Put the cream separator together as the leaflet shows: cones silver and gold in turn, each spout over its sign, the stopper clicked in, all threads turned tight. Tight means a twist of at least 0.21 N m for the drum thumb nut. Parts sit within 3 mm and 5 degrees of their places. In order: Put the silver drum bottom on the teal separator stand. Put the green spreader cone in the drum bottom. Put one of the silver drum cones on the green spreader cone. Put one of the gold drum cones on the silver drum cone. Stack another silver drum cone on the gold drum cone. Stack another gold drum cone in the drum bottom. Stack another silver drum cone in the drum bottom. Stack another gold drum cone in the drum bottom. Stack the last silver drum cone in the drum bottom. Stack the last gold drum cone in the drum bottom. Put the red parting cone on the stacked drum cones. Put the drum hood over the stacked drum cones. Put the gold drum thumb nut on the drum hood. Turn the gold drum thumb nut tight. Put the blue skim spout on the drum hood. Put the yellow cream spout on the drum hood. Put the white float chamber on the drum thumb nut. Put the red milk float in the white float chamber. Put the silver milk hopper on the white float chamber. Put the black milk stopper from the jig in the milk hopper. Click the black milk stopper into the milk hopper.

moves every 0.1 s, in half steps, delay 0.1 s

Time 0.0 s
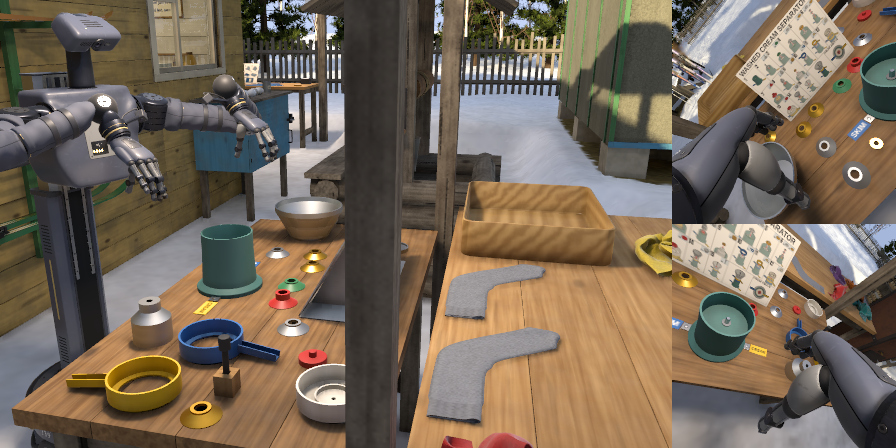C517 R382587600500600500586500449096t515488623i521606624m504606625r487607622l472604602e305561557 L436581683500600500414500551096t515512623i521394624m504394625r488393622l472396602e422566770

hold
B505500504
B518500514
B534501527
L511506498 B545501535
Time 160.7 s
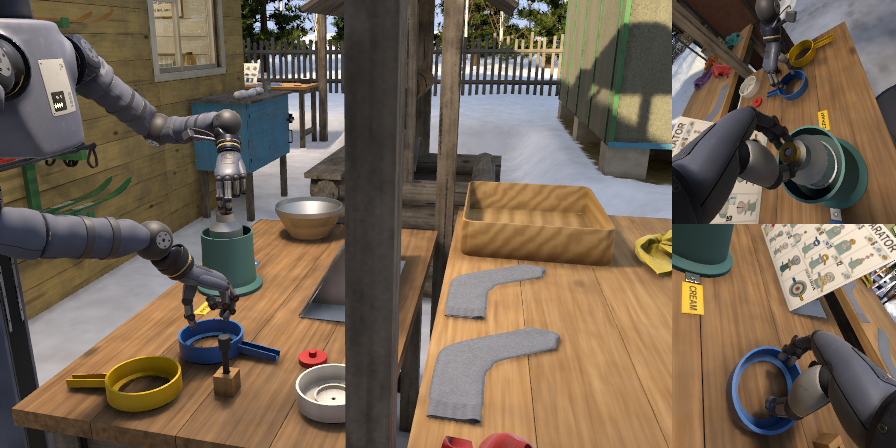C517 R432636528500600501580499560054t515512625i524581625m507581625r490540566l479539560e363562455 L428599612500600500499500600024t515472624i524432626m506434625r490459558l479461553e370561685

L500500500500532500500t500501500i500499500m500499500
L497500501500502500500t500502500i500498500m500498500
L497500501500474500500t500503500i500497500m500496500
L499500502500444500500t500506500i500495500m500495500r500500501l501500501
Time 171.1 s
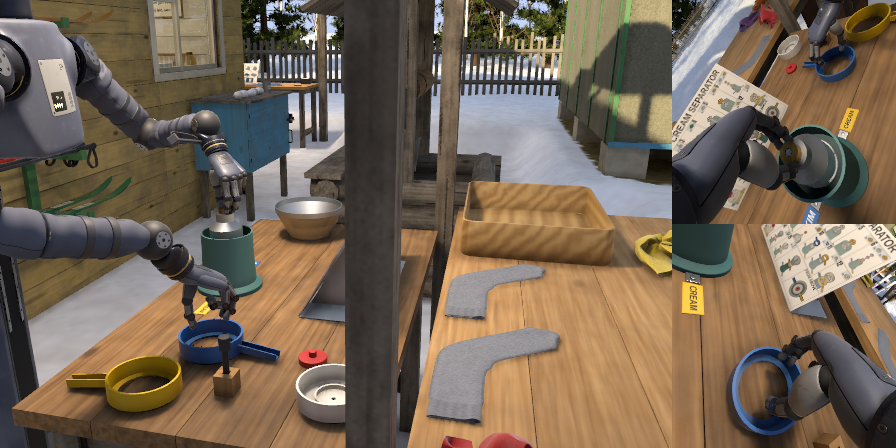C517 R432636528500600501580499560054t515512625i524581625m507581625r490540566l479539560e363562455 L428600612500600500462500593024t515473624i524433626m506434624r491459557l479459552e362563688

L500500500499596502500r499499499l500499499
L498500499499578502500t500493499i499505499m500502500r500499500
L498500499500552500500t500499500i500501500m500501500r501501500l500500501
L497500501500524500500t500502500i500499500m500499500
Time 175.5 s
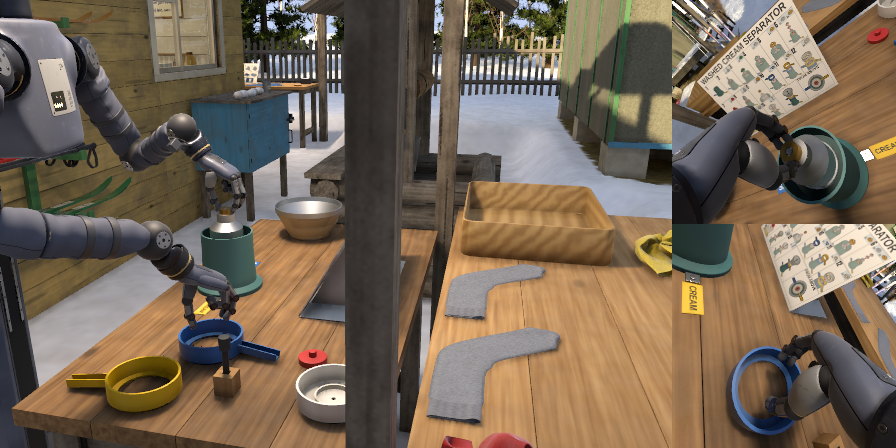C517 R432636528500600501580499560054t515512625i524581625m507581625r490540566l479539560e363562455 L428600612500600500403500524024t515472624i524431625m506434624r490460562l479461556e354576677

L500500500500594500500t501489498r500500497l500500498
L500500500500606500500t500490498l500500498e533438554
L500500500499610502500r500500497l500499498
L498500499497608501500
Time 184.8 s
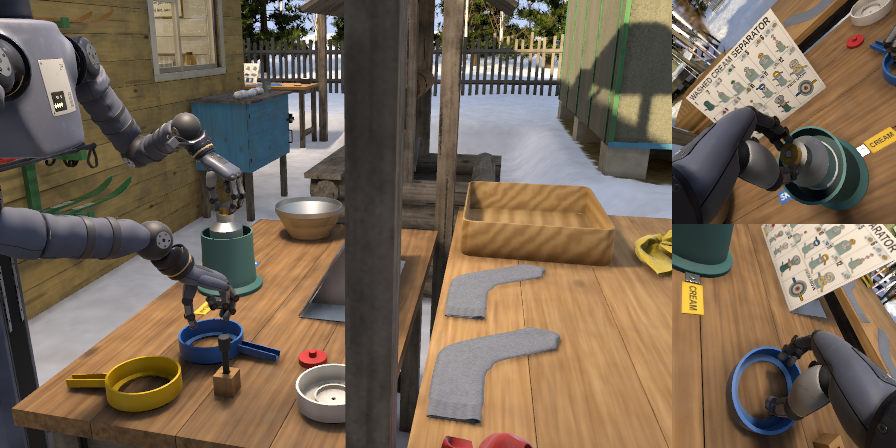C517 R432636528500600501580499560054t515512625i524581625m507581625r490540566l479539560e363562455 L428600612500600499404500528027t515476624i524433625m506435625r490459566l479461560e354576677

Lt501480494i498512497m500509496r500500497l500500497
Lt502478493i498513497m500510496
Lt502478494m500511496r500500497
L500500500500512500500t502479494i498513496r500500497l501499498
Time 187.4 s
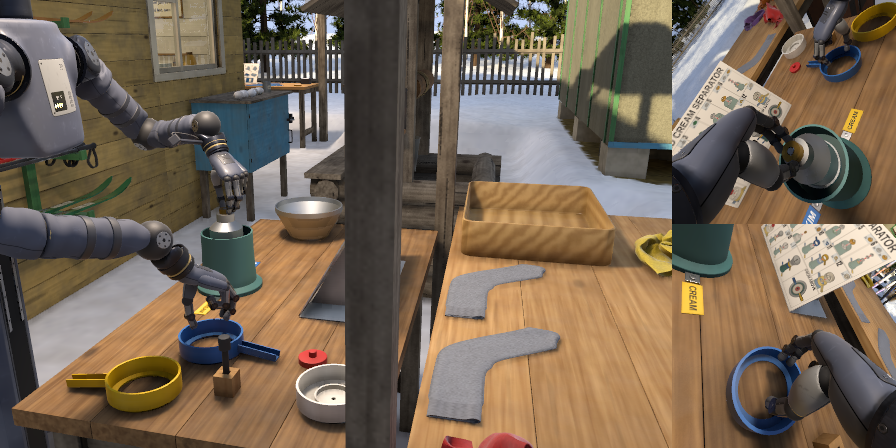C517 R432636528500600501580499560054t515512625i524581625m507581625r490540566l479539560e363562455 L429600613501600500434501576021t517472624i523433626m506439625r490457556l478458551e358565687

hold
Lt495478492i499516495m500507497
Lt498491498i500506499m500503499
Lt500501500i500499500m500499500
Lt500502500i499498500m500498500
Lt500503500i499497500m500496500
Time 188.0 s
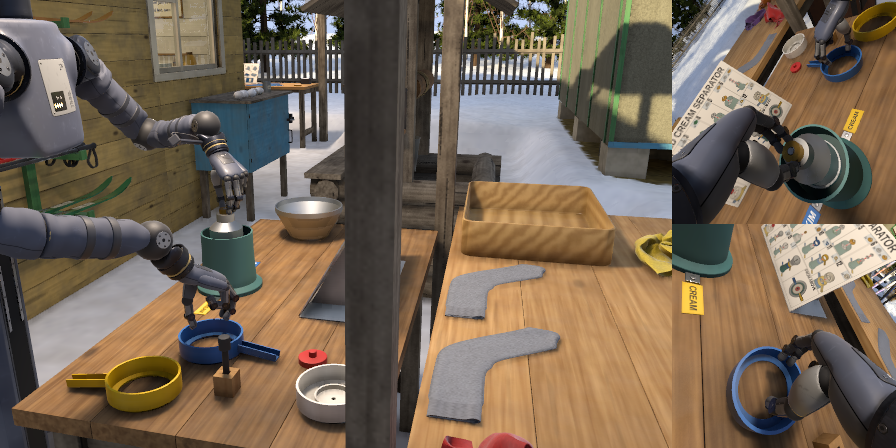C517 R432636528500600501580499560054t515512625i524581625m507581625r490540566l479539560e363562455 L429600613501600500435501576025t517474624i524431626m506439625r490457556l478458551e358565687

Lt499504500i499496500m500495500
Lt499507500i500494499m500488500r500501504l500501503
Lt498505500i500497499
Lr500503504l501503504
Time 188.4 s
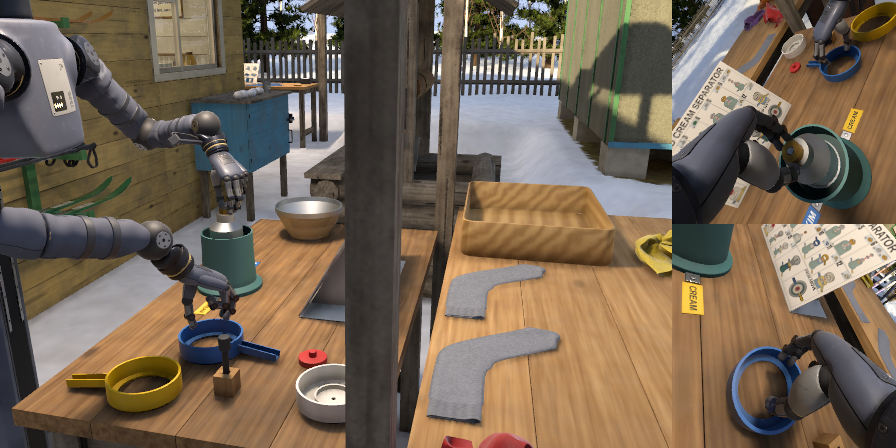C517 R432636528500600501580499560054t515512625i524581625m507581625r490540566l479539560e363562455 L429600613501600500435501576039t516480624i523425625m506428625r490458559l478459554e358565687

Lt499500500r500501505l501502503
Lr500501505l501501503
Lr500500504
Ll500500502
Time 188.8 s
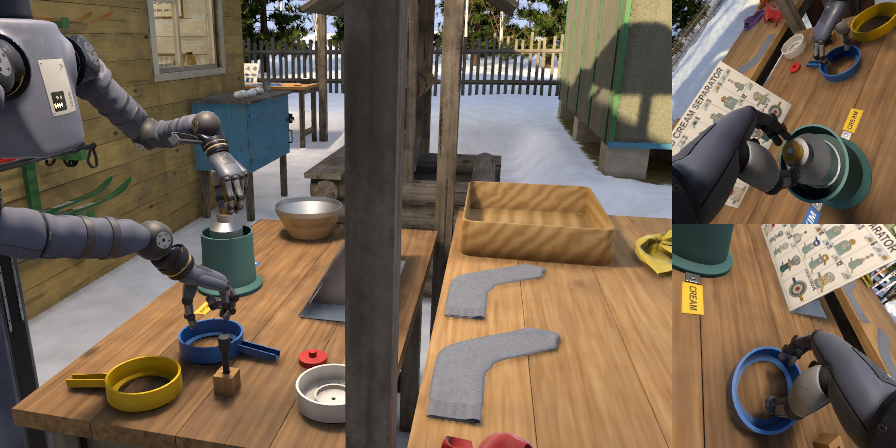C517 R432636528500600501580499560054t515512625i524581625m507581625r490540566l479539560e363562455 L429600613501600500435501576040t515480624i523426625m506426625r490460564l479461557e358565687

Lr500500501l500500502
Lr500500501
hold
Rt499496500i500507499m500503500r500500501
Rt500480499i499523496m499515499r499501512l500500502
Rt500464492i498537489m499532493r497521540l499504526
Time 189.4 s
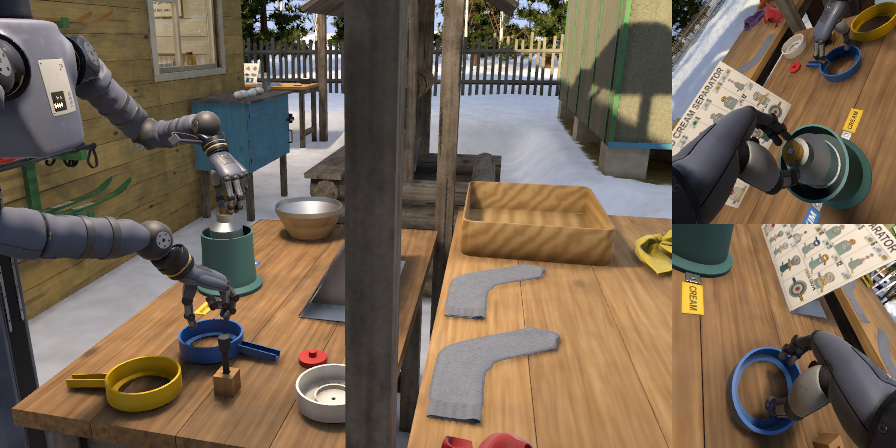C517 R432636528500600501580499560077t515501625i524595623m506590625r490540574l478539562e363562455 L429600613501600500435501576040t515480624i523426625m506426625r490460566l479461559e358565687

Rt499461485i497535486m498541486r496561546l495535545
Rt500470483i498527486m498530488r497587524l492577527
Rt499485489i499514491m498517491r500564502l492581497
Rt501494494m499508494r502529492
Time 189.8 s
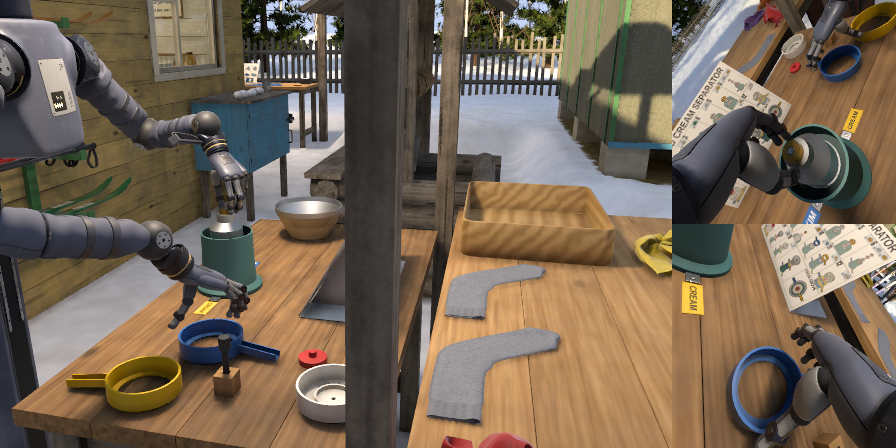C517 R432636528500600501580499560096t515465608i521629608m504627611r487622610l470617593e363562455 L429600613501600500435501576040t515480624i523426625m506426625r490460566l479461559e358565687

Rm500505496r501512493l498517485
R500502500t501500500m500502499r500507496
R499520502497500501500
R497540501i500499501
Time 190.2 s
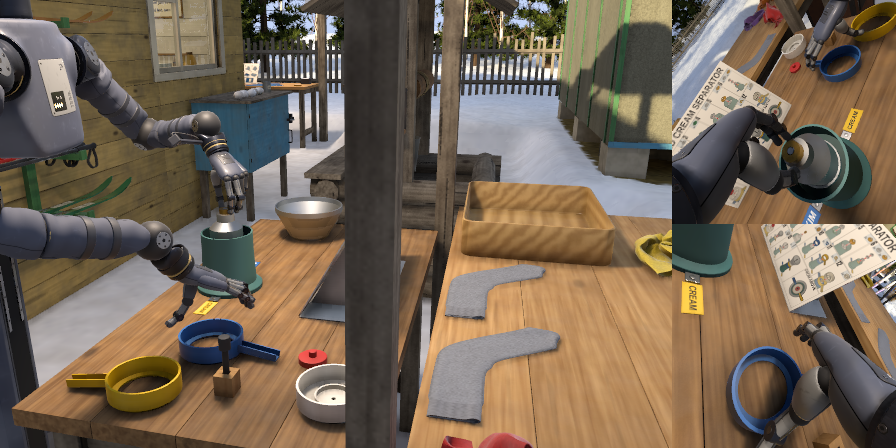C517 R432637528500600500580500560096t516464607i521629607m504630609r487630605l469624584e363563456 L429600613501600500435501576040t515480624i523426625m506426625r490460566l479461559e358565687

R497546501
R500540500
R500524500
hold
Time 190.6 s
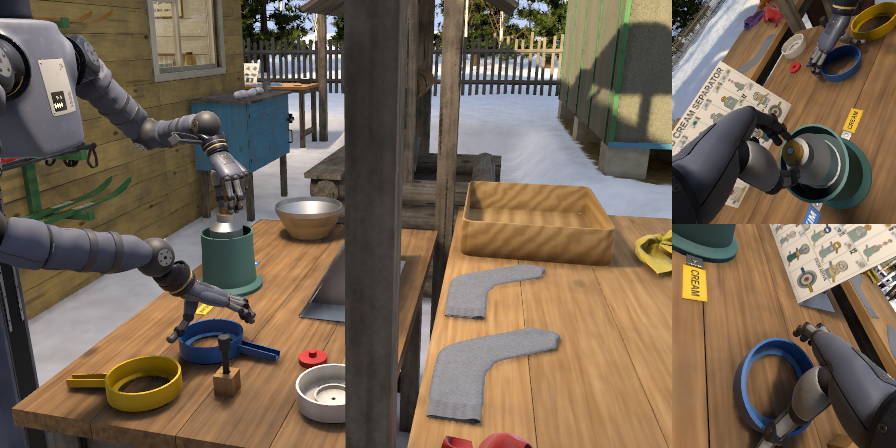C517 R432646528500600500580500560096t516464608i521628608m504630609r487630605l469625584e363566459 L429600613501600500435501576040t515480624i523426625m506426625r490460566l479461559e358565687

R500500500
Rt500503503i500497503m500496503r500497503l501497504
Rt500506505i500495504m500494505r500496504l502495505
Ri500495504r500495504l502495505
Ri500495504m500495504r500495504l501496504
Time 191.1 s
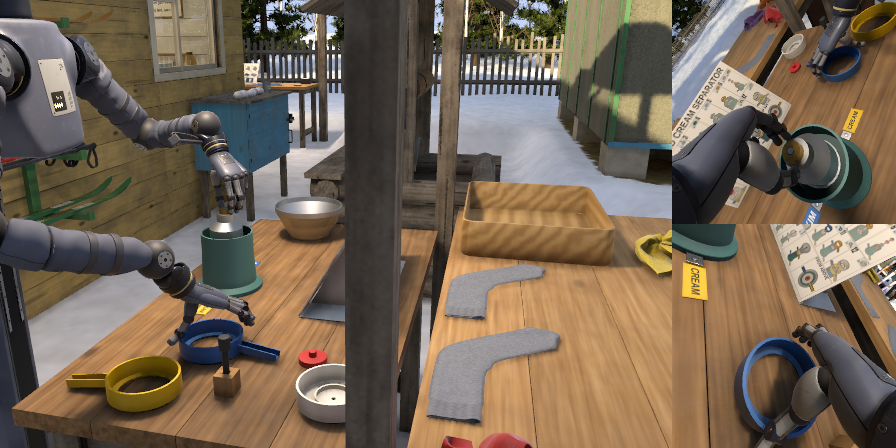C517 R432646528500600500580500560096t515469612i521624612m504625613r487626609l471620589e363566459 L429600613501600500435501576040t515480624i523426625m506426625r490460566l479461559e358565687

Rt500502502i500496504m500495504r500495504
Rt500502502i500495504m500495504r500496504
Rt499503501i500494504m500495504r500495504l500497503
Rt499503501i500493504m500494503r500495504
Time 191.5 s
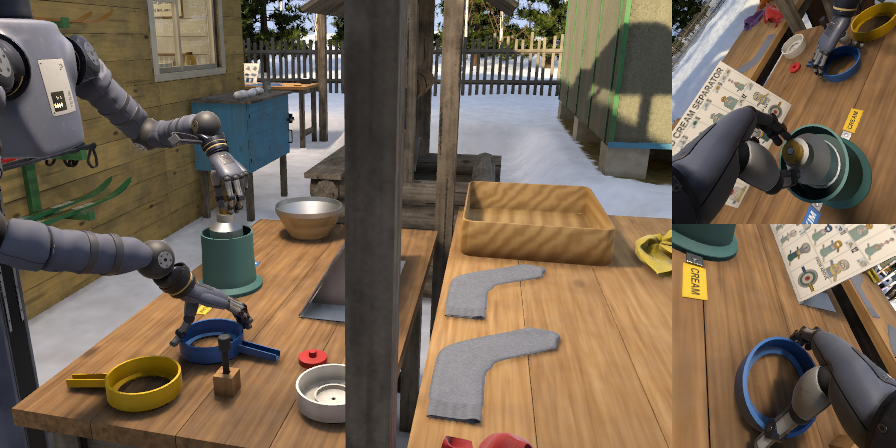C517 R432646528500600500580500560096t516471614i521620616m504619618r487621613l471618591e363566459 L429600613501600500435501576040t515480624i523426625m506426625r490460566l479461559e358565687

Rt499500500i500499500m500494503r500494504l500497503
Rt500498498i500499500m500499500r500493504l501496504
Rt500504502i500496502m500498500l501493505
Rt501514507i499491504m500496500
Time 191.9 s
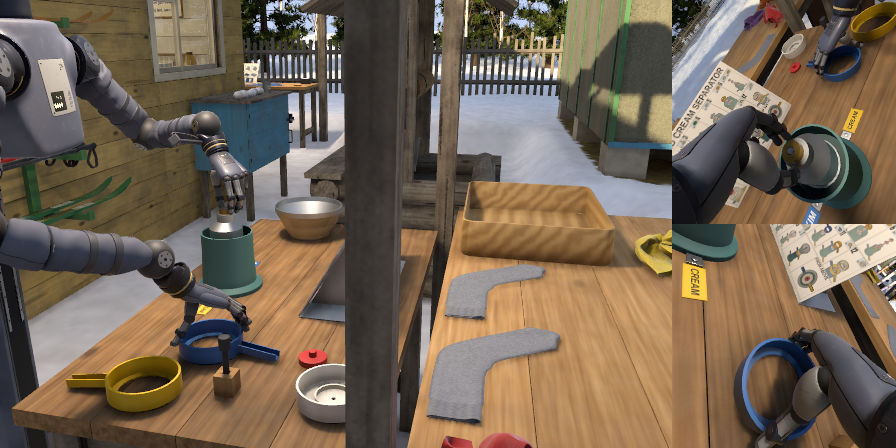C517 R432646528500600500580500560096t515470612i521617617m504616620r488614618l472613596e363566459 L429600613501600500435501576040t515480624i523426625m506426625r490460566l479461559e358565687

Rt501521510i499487505m500493502l500497502
Rt500518508m500493502r500495502
Rt498519506i500484506m500489503l500498502
Rt497518506m500489504r501494502
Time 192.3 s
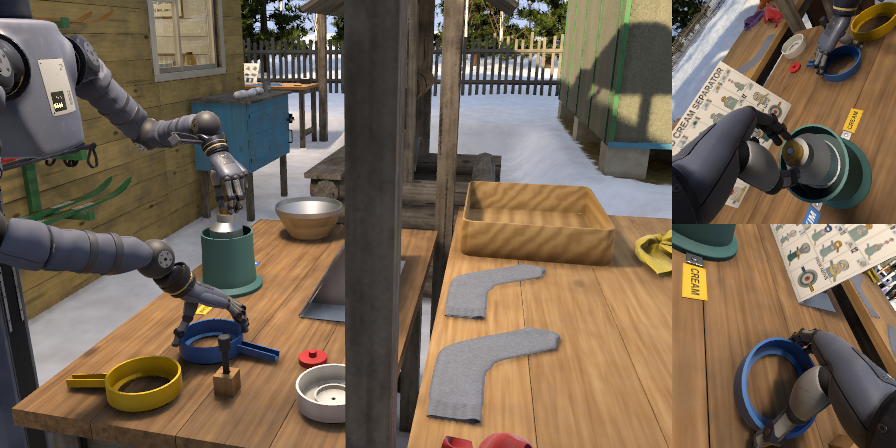C517 R432645528500600499580501560096t517475617i521616618m504616619r487613618l472609599e363566459 L429600613501600500435501576040t515480624i523426625m506426625r490460566l479461559e358565687

Rt496517505i500483506m501488503r501494502
R500500500t495515505i499482507r501493502 L500498500
R499482502500496500500 L497480498499502502500
R499456502500490500500 L496460499
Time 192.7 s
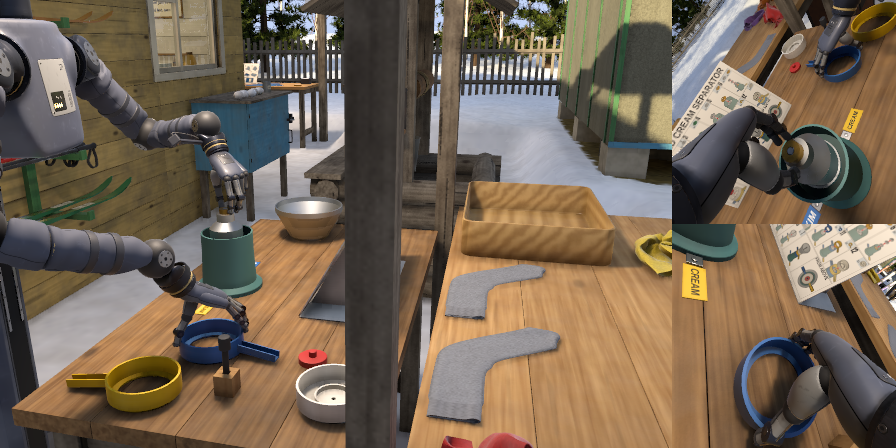C517 R432644528500600499579501561096t516476617i521617618m504616620r487613618l472607601e363565458 L429598613500600499435501576040t515480624i523426625m506426625r490460566l479461559e359564688

R502432508501480498500 L509450516
R499422519500470500500t495515505m501488503 L526450537
R498418530500464500500 L544454559
R497420539500462500500 L555458572
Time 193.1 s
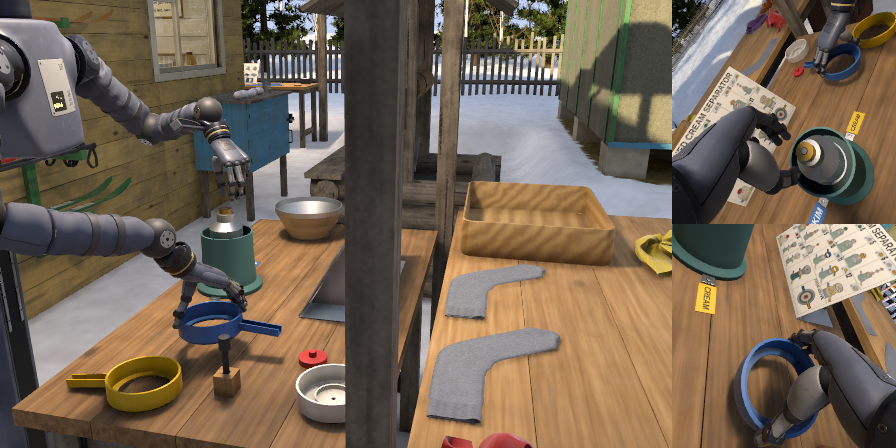C517 R432631531500600499568500573096t515475617i521616619m504615620r487613618l472607601e369556454 L432589618500600499436501577040t515480624i523426625m506426625r490460566l479461559e362559691

R497424547500462500500 L558462578
R497428554502462501500t495514505r502494502 L558468578
R498432559502462501500 L556472577
R496438563500462500500 L552474572
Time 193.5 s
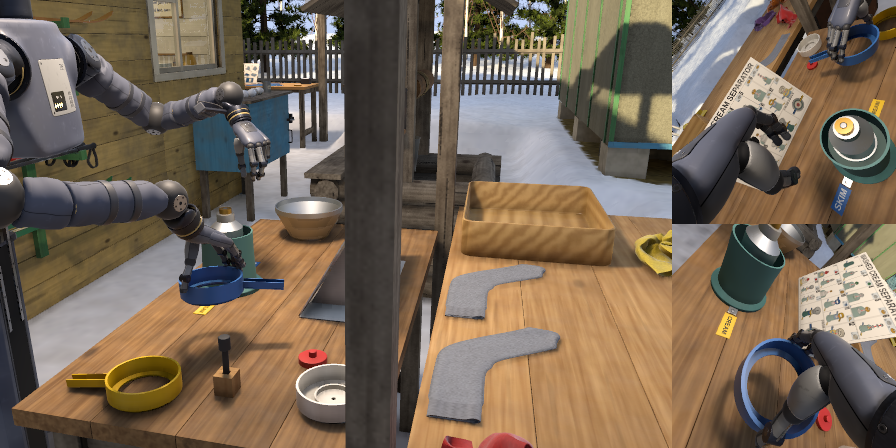C517 R431613543501600500541500591096t514474616i522615619m504615621r488612619l472607601e378552456 L446580636500600499436501577040t515480624i523426625m506426625r490460566l479461559e365552694

R496442565500464500500 L541480557
R496444570500464500500t497514504i499484505r501493502 L529488539
R496446573500464500500 L515494520
R496450573500462500500
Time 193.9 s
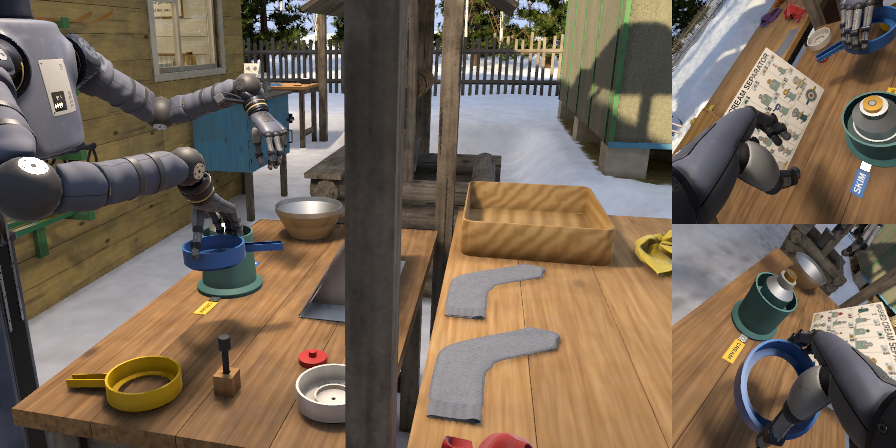C517 R430602556501600500518500598096t514475617i522615619m504615621r488612619l472607601e390551465 L452577646500600499436501577040t515480624i523426625m506426625r490460566l479461559e368550694

R497454575502462501500
R494456579502464501500
R493458580500464500500t495511504i499482506m500488503
R495462581500464500500e557484580
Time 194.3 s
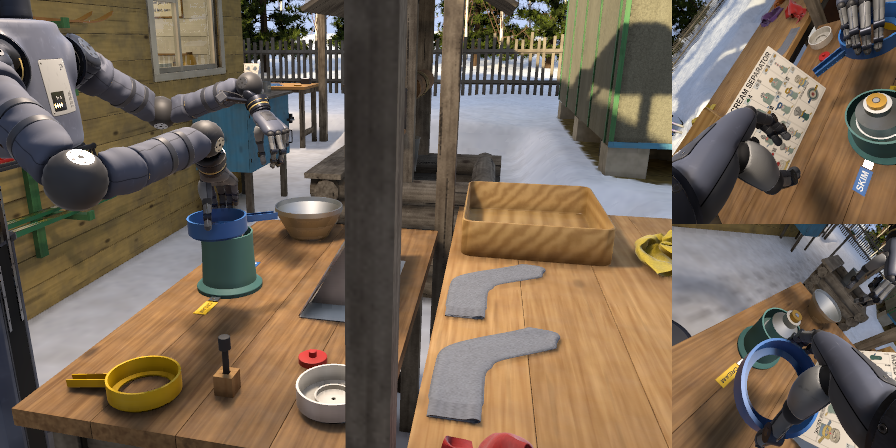C517 R429591575501600500487500599096t515475617i522616619m504615621r488612619l472607601e403550479 L453577646500600499436501577040t515480624i523426625m506426625r490460566l479461559e368550694

R497466583500464500500
R495470584500462500500
R494476586500462500500
R494484586501464498500
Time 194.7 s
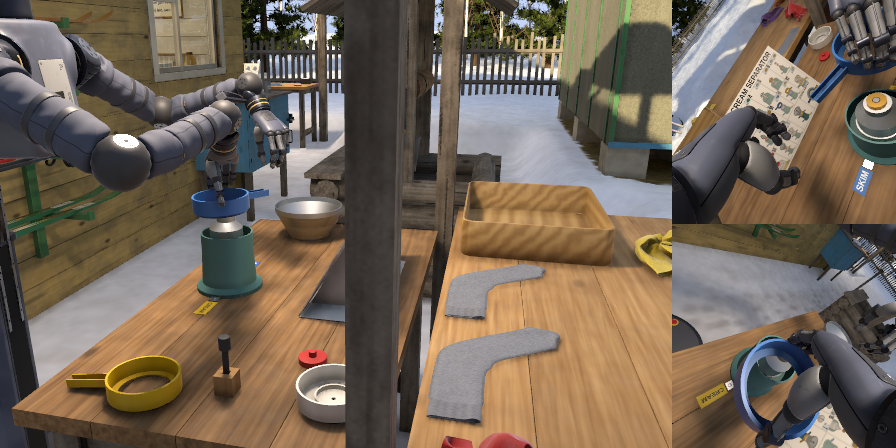C517 R428585591500600500462500593096t515474616i522615619m504614621r488612619l472607601e413547500 L453577646500600499436501577040t515480624i523426625m506426625r490460566l479461559e368550694

R495496584501464498500t497512504i499484505r501493503
R494512579500466500500
R496536555500472500500 L500500500
R498556530500480500500r501490503
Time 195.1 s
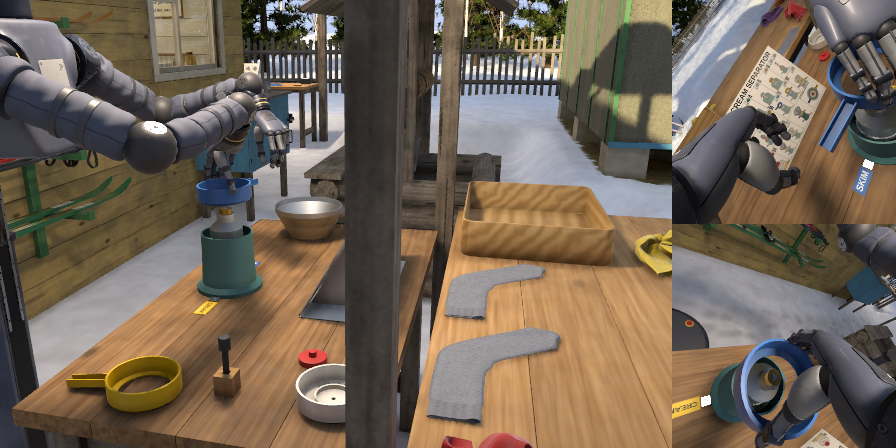C517 R427586608500600500439500580096t515474617i522615619m504615621r488612619l472607601e415546520 L453577646500600499436501577040t515480624i523426625m506426625r490460566l479461559e368550694

R500560510503488499500
R499548502
R499528497
hold
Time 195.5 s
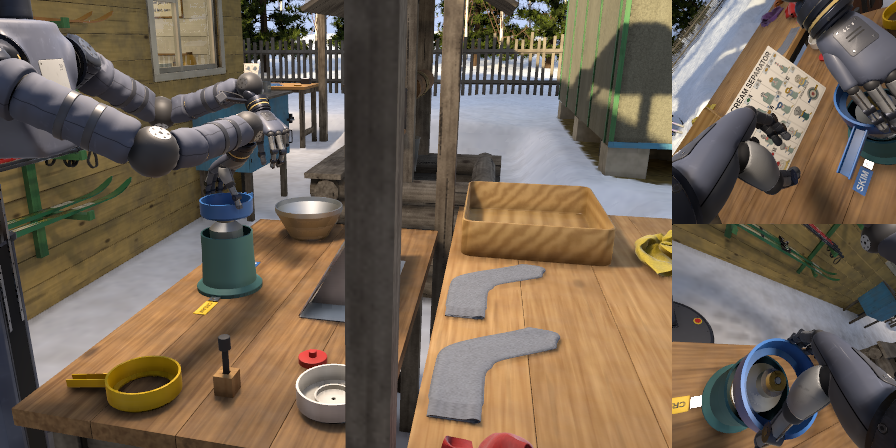C517 R427598611500600501434500575096t516474617i522615619m504614621r488611620l472607601e413550523 L453577646500600499436501577040t515480624i523426625m506426625r490460566l479461559e368550694

R500500500
hold
R500500500
R500514500499500502500
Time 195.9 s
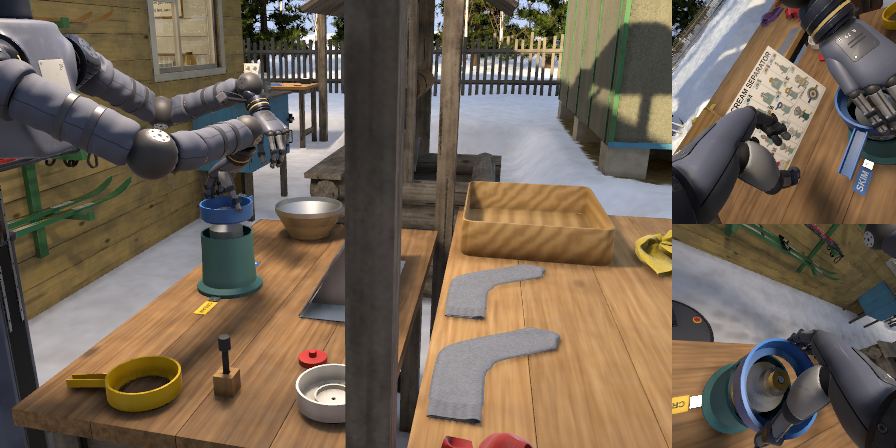C517 R427598611500600501434500575096t516474617i522615619m504614621r488611620l472607601e413550523 L453577646500600499436501577040t515480624i523426625m506426625r490460566l479461559e368550694

R497528501e497504508
R495534504499498502500
R495532504t495512504i499483506r502489503
R497524501
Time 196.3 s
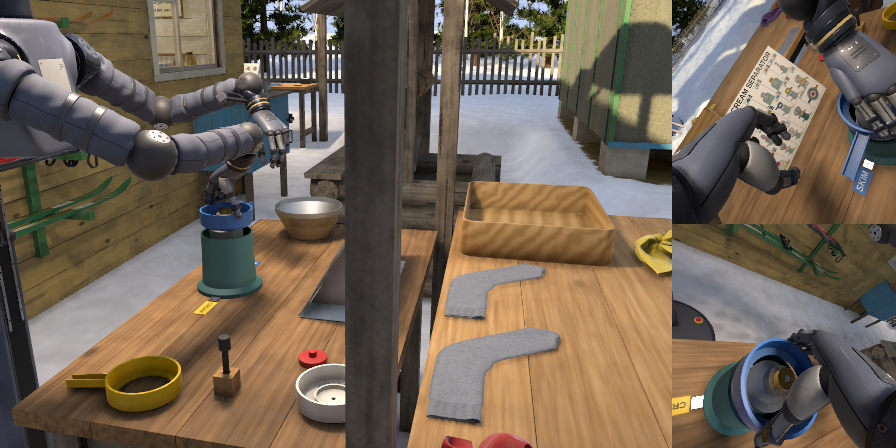C517 R426604611499600500433500574096t516474617i522615619m504614621r488611620l472607601e411552525 L453577646500600499436501577040t515480624i523426625m506426625r490460566l479461559e368550694

R499516497
R500512500
R500512500
R500510500
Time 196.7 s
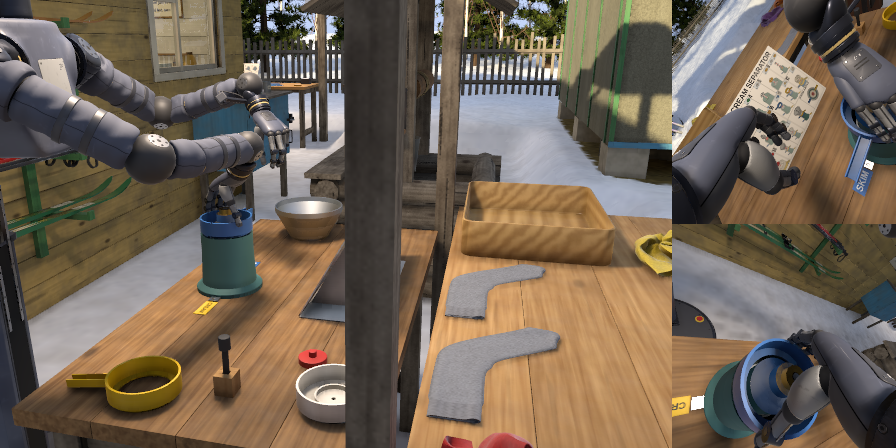C517 R426608611499600500433500574096t516474617i522615619m504614621r488611620l472607601e410553526 L453577646500600499436501577040t515480624i523426625m506426625r490460566l479461559e368550694

R500508500t496511504i499486504m501491502r501491503
Rt497504502i499495502m500496501r501497501
Rt500499500i500501500m500501500r500501500l500501500
Rt500498499i500502499m500502499r500502499l500502498
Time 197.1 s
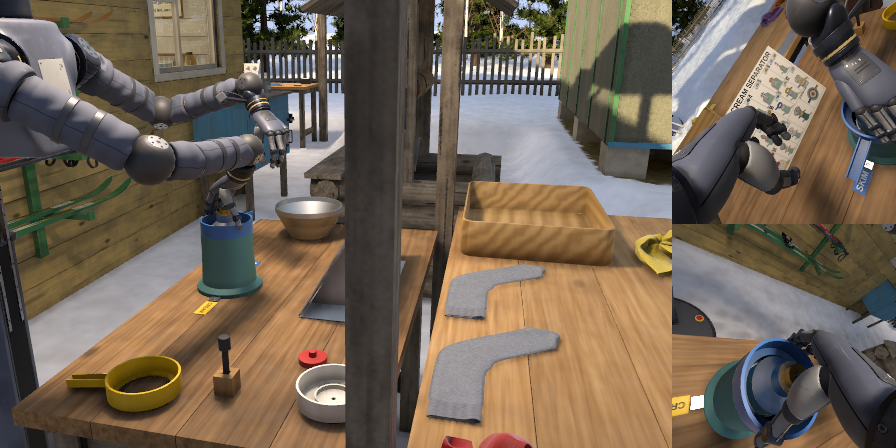C517 R426609611499600500433500574096t516472616i522617618m504616621r488613619l472606601e410553526 L453577646500600499436501577040t515480624i523426625m506426625r490460566l479461559e368550694

Rt499498498i500503498m500503498r500503498l500503497
Rt506497496i500503497m500504496r500504497l500504497
Rt502493493i500509492m500509492r500513489l499514488
Rt498496495i499507494r500511491l498513489
Rt496499499
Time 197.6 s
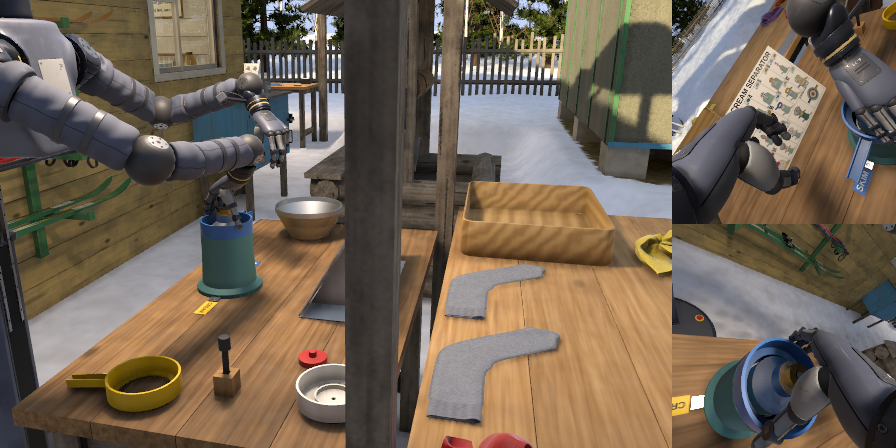C517 R426609611499600500433500574096t519467610i522623613m504622615r487621613l473613596e410554526 L453577646500600499436501577040t515480624i523426625m506426625r490460566l479461559e368550694

Rt497502501i499500500
Rl499504496
hold
Rt500501501
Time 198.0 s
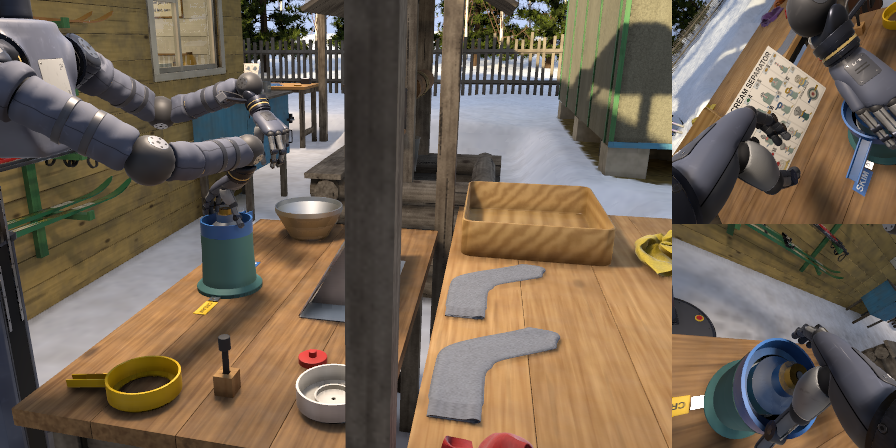C517 R426609611499600500433500574096t515468610i521625612m504626612r487626609l471620589e410554526 L453577646500600499436501577040t515480624i523426625m506426625r490460566l479461559e368550694

hold
hold
R498474499
R498446499t500496496i500504496m500504497r500504497l499503496
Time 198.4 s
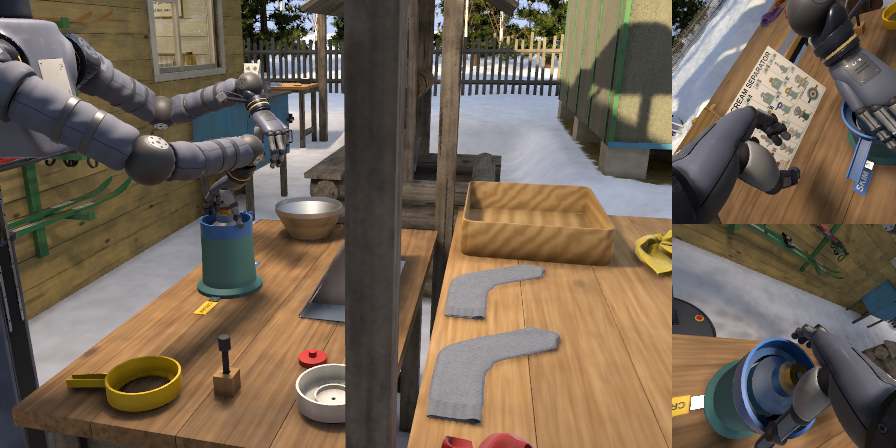C517 R426607611499600500433500574096t515468611i521625612m504626612r487626609l471621588e411553526 L453577646500600499436501577040t515480624i523426625m506426625r490460566l479461559e368550694

R500434493500510500500
R498438482500522500500r500503497
R497454466500532500500e509490434
R496472453500538500500
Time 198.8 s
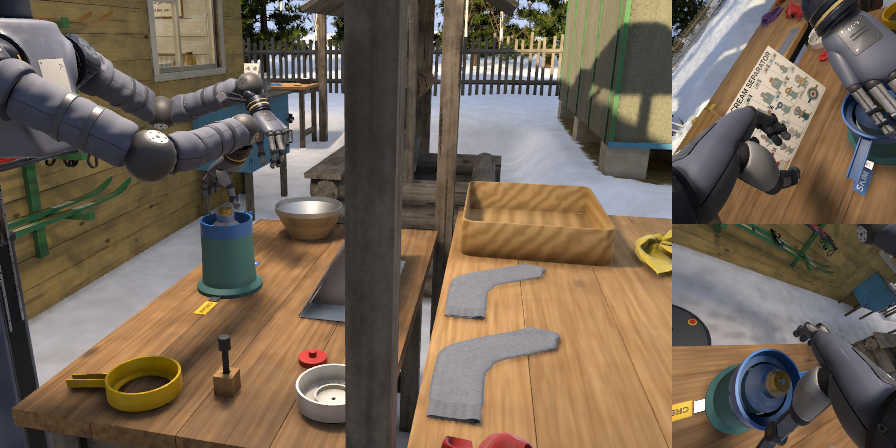C517 R426594606500600500447500585096t515465608i521629608m504630609r487630605l470622587e413550516 L453578646500600499436501577040t515480624i523426625m506426625r490460566l479461559e368550694

R493488447500538500500
R491496446500538500500
R494500445499538502500
R494502445499538502500
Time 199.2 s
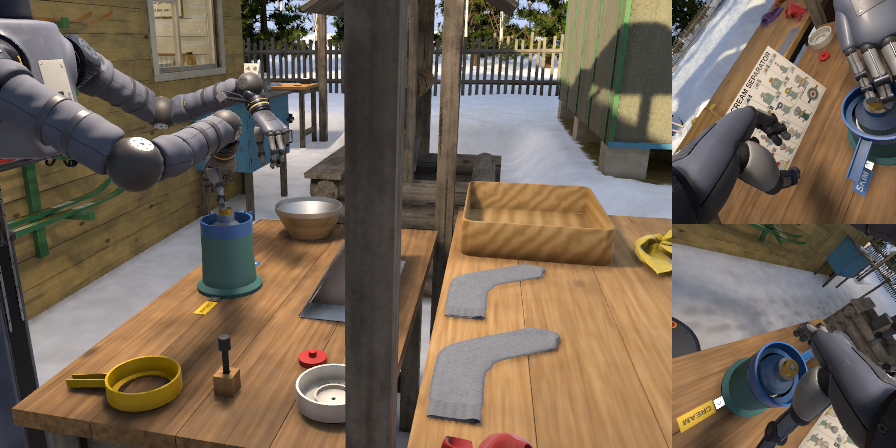C517 R424593594500600500474500597096t515465607i521629608m504630609r487630605l470622587e410551499 L453577646500600499436501577040t515480624i523426625m506426625r490460566l479461559e368550694

R493504447500538500500
R494504445500540500500
R492506444500540500500
R494508445500538500500
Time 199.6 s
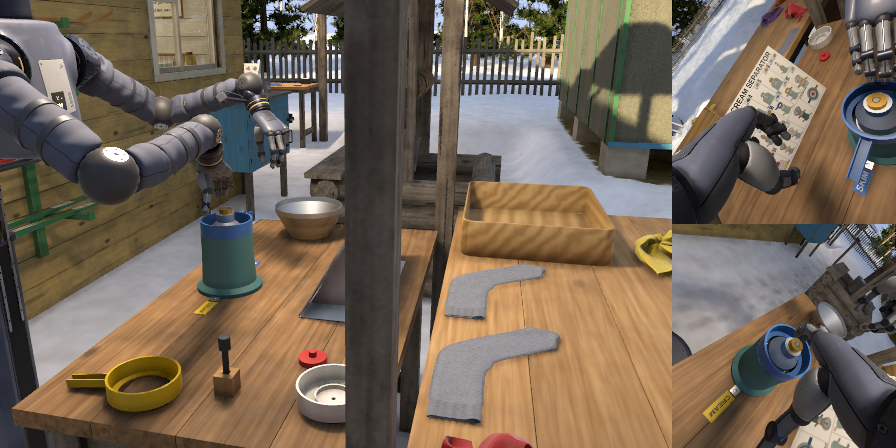C517 R423594582500600500504500600096t515465607i521629608m504630609r487630605l470622587e404553484 L453577646500600499436501577040t515480624i523426625m506426625r490460566l479461559e368550694

R493510447500538500500
R493510447500538500500
R493510447500538500500
R493512447500538500500
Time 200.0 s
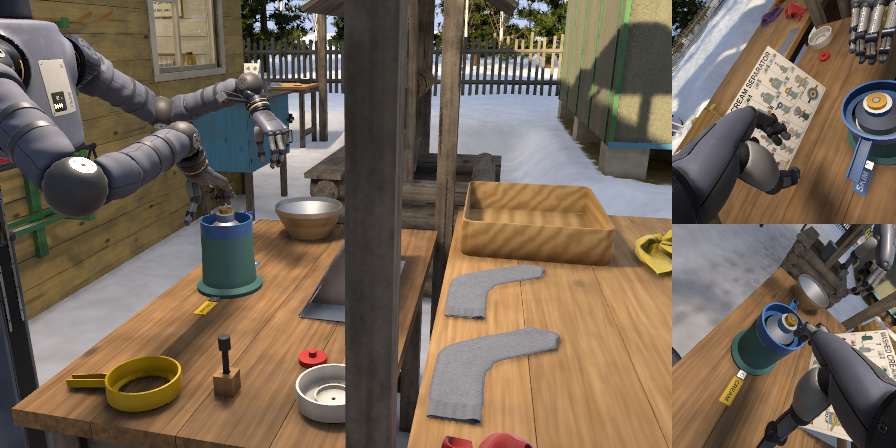C517 R422597571500600501532499595096t515465607i521629608m504630609r487630605l470622587e395554472 L453577646500600499436501577040t515480624i523426625m506426625r490460566l479461559e368550694

R493512447500538500500
R495512448500538500500
R495514448497538501500
R493514447497538501500
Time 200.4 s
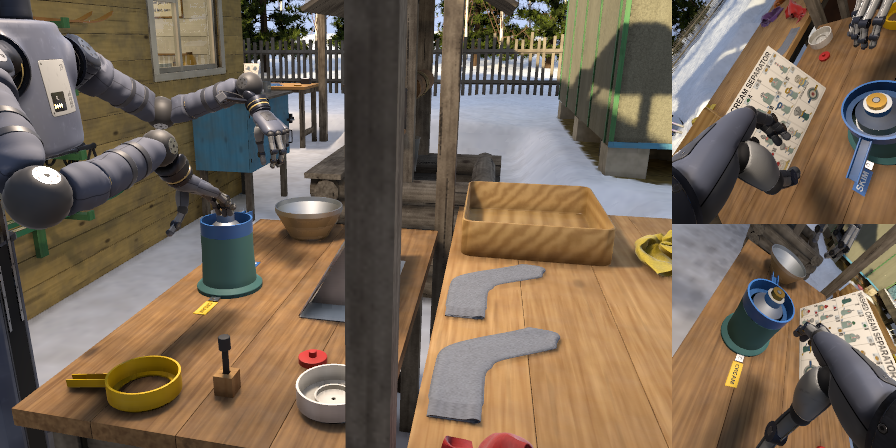C517 R421599561500600500555500584096t515465607i521629608m504630609r487630605l470622587e385556463 L453577646500600499436501577040t515480624i523426625m506426625r490460566l479461559e368550694

R493514447500538500500
R493516447500538500500
R495516448500538500500
R495516448500540500500
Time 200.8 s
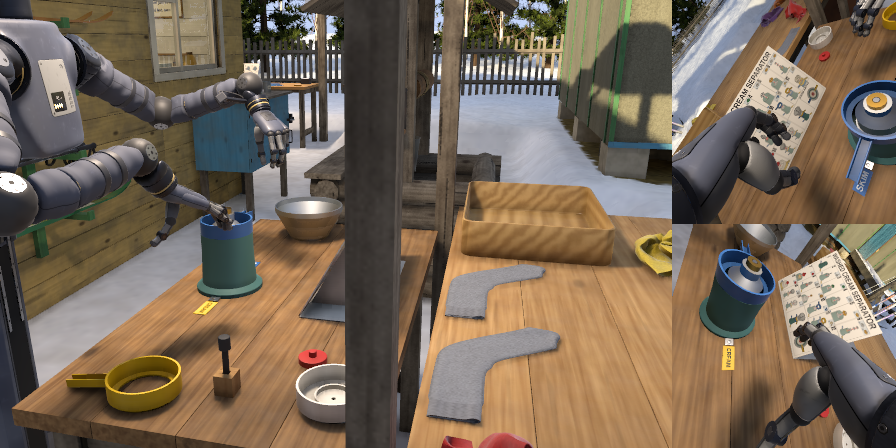C517 R419602548500600501579499562096t515465607i521629608m504630609r487630605l470622587e375556456 L453577646500600499436501577040t515480624i523426625m506426625r490460566l479461559e368550694

R495516448498538499500e464494478
R495516448498538499500
R495518448500538500500
R492518448499538502500
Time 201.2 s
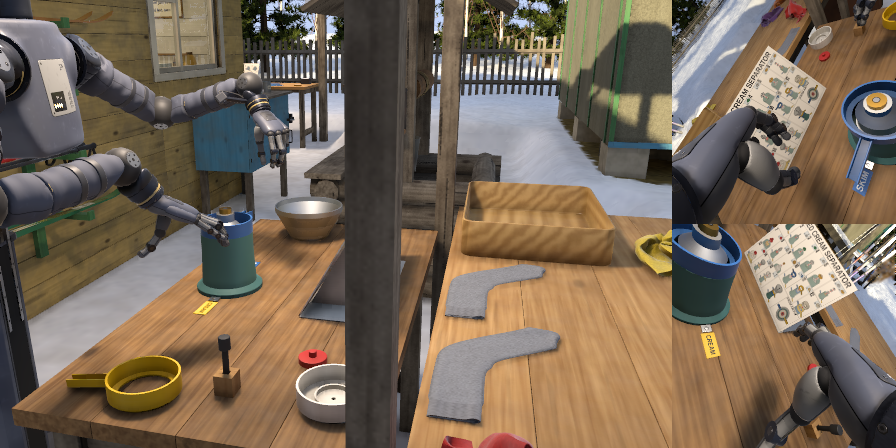C517 R418606538501600501592499540096t515465607i521629608m504630609r487630605l470622587e366555451 L453577646500600499436501577040t515480624i523426625m506426625r490460566l479461559e368550694

R492518448499538502500
R493518449500538500500
R493520449500538500500
R495520448498540499500
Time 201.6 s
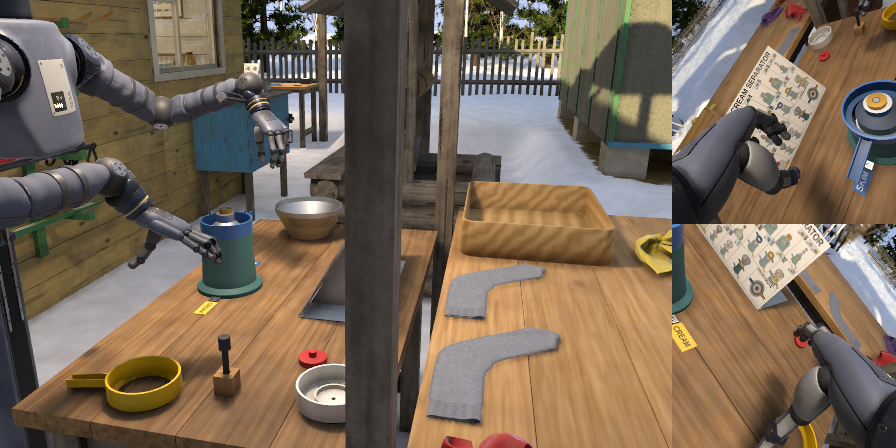C517 R417610526500600501599500512096t515465607i521629608m504630609r487630605l470622587e360554449 L453577646500600499436501577040t515480624i523426625m506426625r490460566l479461559e368550694

R495520448498540499500
R495520451500538500500
R495522451500538500500
R495522451499538502500
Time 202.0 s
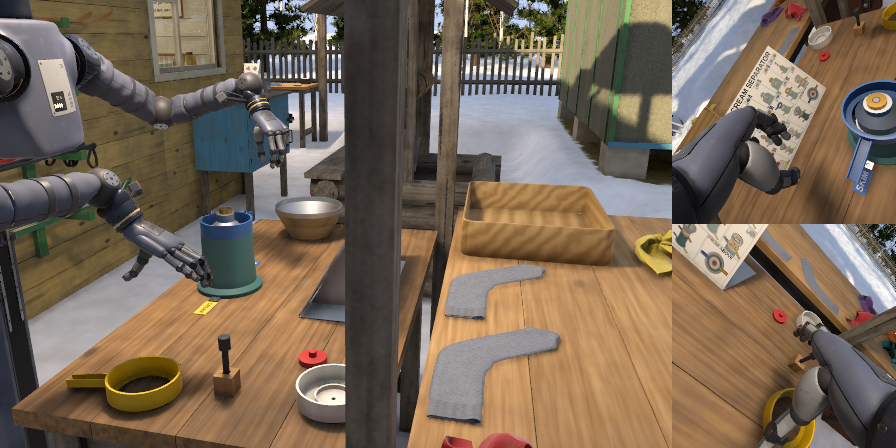C517 R416615514501600500598499478096t515465607i521629608m504630609r487630605l470622587e355554447 L453577646500600499436501577040t515480624i523426625m506426625r490460566l479461559e368550694

R493524449499538502500e489498498
R495524451498538499500e491498499
R494526452498538499500
R494526452500538500500
